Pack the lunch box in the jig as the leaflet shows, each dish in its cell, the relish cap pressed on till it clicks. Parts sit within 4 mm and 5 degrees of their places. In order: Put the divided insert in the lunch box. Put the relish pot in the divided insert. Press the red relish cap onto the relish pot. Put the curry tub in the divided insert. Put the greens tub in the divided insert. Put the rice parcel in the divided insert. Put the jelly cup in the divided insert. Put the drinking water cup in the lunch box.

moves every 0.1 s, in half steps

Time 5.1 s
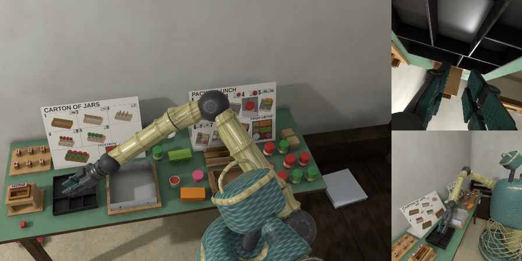C550 R376834447420558481523500403024e523737480

R460532488
R463530490
R468526493
R474522494
R478520493
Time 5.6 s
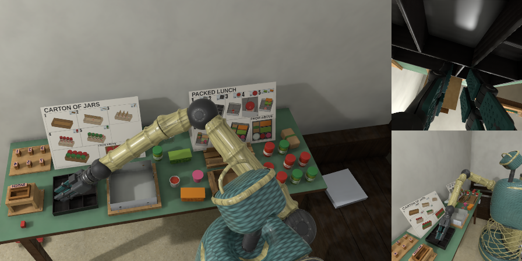C550 R367842445421558481523500403024e513744476

R481518496
R489510496
hold
hold
R500500502500500500476
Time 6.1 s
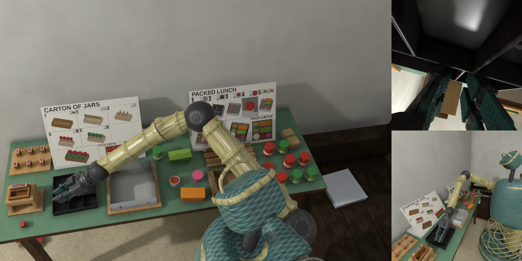C550 R365844445420557481523500403023e511747475

hold
hold
hold
hold
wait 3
R500476500
